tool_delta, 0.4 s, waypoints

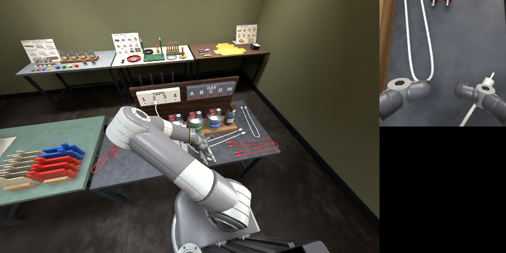R 129 824 488, 47 84 26, 18 19 -97, 29, tips 0 -27 157, 30 125 157, 0 25 160, -30 125 157. Base. Camera 1668, 0 77 64, 100 0 0

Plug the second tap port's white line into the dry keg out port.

R478532511482498479500t500500501i500500500m500500500r500500500 B500500500
